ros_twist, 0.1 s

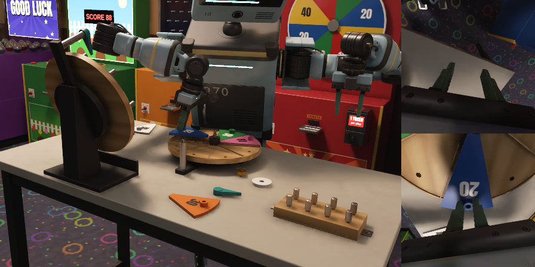R 373 -126 923, -2 -24 -97, 100 -7 0, 18. L 362 399 1005, 0 0 -100, 22 97 0, 52. Base. Camera 1702 178 1304, -94 -17 -29, -19 98 3

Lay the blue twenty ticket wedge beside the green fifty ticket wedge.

right_twist: {linear: {x: -0.005, y: 0.018, z: -0.021}, angular: {x: -0.28, y: 0.02, z: 0.01}}
right_gripper: {position: 0.000}
left_twist: {linear: {x: 0.000, y: 0.000, z: 0.000}, angular: {x: 0.00, y: 0.00, z: 0.00}}
left_gripper: {position: 0.052}
cmd_vel: {linear: {x: 0.000, y: 0.000}, angular: {z: 0.00}}
